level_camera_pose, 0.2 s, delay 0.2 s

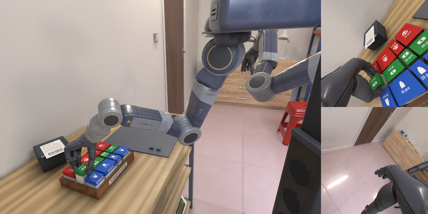R 464 201 972, 0 100 0, 2 0 100, 96, tips 15 -12 123, 21 106 124, 4 106 125, -13 107 122, -28 104 102. L -281 400 481, -13 96 -26, 91 1 -41, 29, tips 15 -24 125, 23 -68 125, 7 -68 125, -11 -43 56, -22 -42 51. Base. Camera 1259, -2 37 93, 100 5 0
R616550493500600500502500600096t500500500i500500500m500500500r500500500l500500500 L430600370487596474591501459029t500500500i500500500m500500500r500500500l500500500 B500500500

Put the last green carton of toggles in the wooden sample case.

L430600370487596474591501459036t500504500i500496500m500496500l501501501
